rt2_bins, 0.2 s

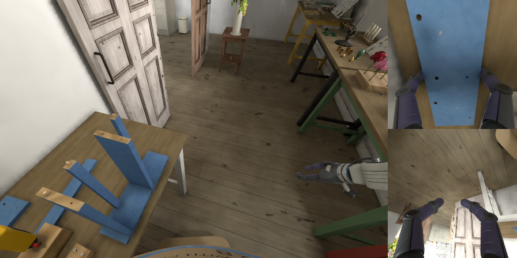R 371 -459 85, 48 16 -86, -46 88 -9, 34, tips 0 -26 146, 0 25 146. L 140 747 17, 1 0 -100, -27 -96 0, 104, tips 0 59 147, 0 -61 148. Base. Camera 93 -2 674, 66 -2 -75, -4 -100 0

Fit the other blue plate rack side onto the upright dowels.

0 128 128 128 128 128 128 186 128 128 128 128 128 128 128 128 128 128 128 128 78 128 113 124 128 147 119 128 128 128
